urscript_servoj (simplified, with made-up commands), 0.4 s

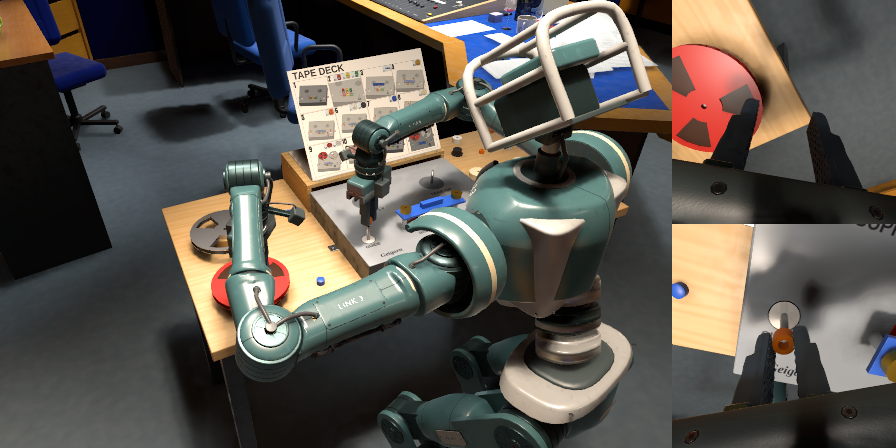R joints 103 3 -93 92 -77 87 77, 382 74 134, 0 0 -100, 19 -98 0, 17. L joints 94 84 -74 115 -81 108 -114, 350 399 179, 0 0 -100, -55 83 0, 41. Torso joints 266. Base. Camera -332 768 838, 62 -52 -59, -65 -76 -2
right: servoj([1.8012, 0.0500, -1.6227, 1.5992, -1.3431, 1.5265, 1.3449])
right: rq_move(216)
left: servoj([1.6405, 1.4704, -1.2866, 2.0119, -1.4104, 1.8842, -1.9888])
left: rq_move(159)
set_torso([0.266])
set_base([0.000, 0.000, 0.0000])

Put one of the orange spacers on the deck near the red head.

right: servoj([1.7784, 0.0510, -1.6444, 1.6131, -1.3668, 1.5024, 1.3542])
right: rq_move(255)
set_base([0.000, 0.000, 0.0001])
